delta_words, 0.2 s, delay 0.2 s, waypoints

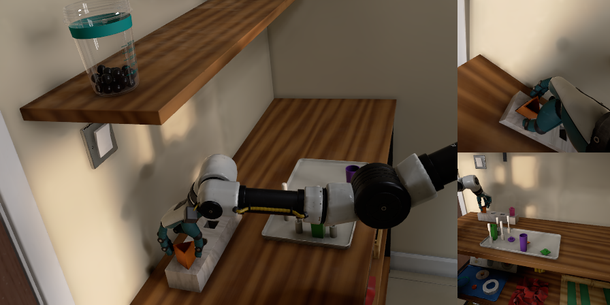R -194 672 851, -2 100 0, -93 -2 36, 52, tips 14 13 125, 24 80 125, 6 81 125, -10 41 65, -21 39 59. Base. Camera 758, -6 46 89, 99 14 0

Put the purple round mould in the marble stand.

R right 20 up 50 away 10 tipaway 0 open 1t500500500i500501500m500501500r500501499l500500499 B500501500
